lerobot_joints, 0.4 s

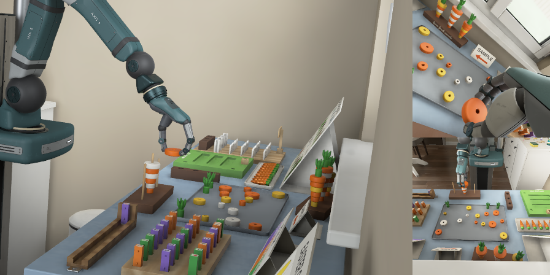R joints 12 8 123 12 0, 541 -88 150, 1 0 -100, 98 -21 1, 41, tips 15 19 124, 24 75 125, 6 75 125. Torso joints 487. Base. Camera 1016 -1806 515, -22 96 -18, 97 24 10
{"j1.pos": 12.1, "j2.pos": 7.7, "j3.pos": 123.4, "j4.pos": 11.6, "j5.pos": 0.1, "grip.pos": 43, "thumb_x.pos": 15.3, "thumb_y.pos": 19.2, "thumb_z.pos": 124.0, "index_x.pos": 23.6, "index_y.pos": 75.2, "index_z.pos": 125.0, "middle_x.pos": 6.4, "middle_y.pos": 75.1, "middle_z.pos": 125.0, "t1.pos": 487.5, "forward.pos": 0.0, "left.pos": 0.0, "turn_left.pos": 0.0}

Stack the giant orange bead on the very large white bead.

{"j1.pos": 15.4, "j2.pos": 0.0, "j3.pos": 131.3, "j4.pos": 11.8, "j5.pos": 0.0, "grip.pos": 27, "thumb_x.pos": 16.2, "thumb_y.pos": 31.1, "thumb_z.pos": 121.9, "index_x.pos": 22.8, "index_y.pos": 68.4, "index_z.pos": 124.0, "middle_x.pos": 6.4, "middle_y.pos": 68.8, "middle_z.pos": 122.9, "t1.pos": 487.5, "forward.pos": 0.0, "left.pos": 0.0, "turn_left.pos": 0.0}
